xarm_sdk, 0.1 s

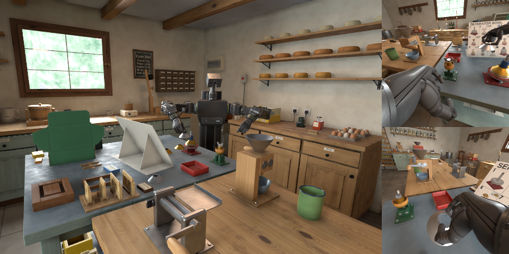R 718 -200 167, 4 58 -81, 100 -6 0, 18, tips 14 17 91, 14 59 92, 5 37 56, -8 35 50, -18 34 46. L 620 146 162, -15 -57 -81, -97 26 0, 25, tips 13 -13 90, 14 -66 91, 5 -37 62, -8 -34 55, -18 -33 50. Base. Camera 2095 -114 491, -98 -4 -20, -4 100 2
right.set_servo_cartesian([717.7, -200.5, 166.5, 179.8, -35.5, 86.8])
right.set_gripper_position(192)
right.move_thumb(13.7, 17.2, 91.0)
right.move_index(14.0, 59.4, 91.8)
right.move_middle(5.2, 36.6, 56.0)
right.move_ring(-8.1, 35.3, 50.2)
right.move_little(-18.2, 33.9, 45.7)
left.set_servo_cartesian([620.4, 146.0, 162.5, 180.0, -36.2, -105.2])
left.set_gripper_position(265)
left.move_thumb(13.4, -13.3, 90.2)
left.move_index(13.6, -65.6, 91.2)
left.move_middle(5.5, -36.5, 61.9)
left.move_ring(-8.5, -34.3, 55.1)
left.move_little(-18.0, -32.8, 49.8)
base.move(0.0, 0.0, 0.0)

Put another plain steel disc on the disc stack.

right.set_servo_cartesian([673.9, -186.7, 198.9, 180.3, -35.9, 93.5])
right.set_gripper_position(34)
right.move_thumb(13.7, 21.2, 89.5)
right.move_index(14.8, 54.2, 89.9)
right.move_middle(5.2, 37.7, 54.4)
right.move_ring(-8.2, 35.3, 48.2)
right.move_little(-18.2, 34.4, 44.2)
left.set_servo_cartesian([620.2, 146.0, 162.7, 180.1, -36.1, -105.3])
left.move_thumb(13.4, -13.4, 90.1)
left.move_middle(5.5, -36.7, 61.4)
left.move_ring(-8.5, -34.3, 55.2)
left.move_little(-17.8, -32.8, 49.5)
base.move(0.1, 0.0, 0.0)
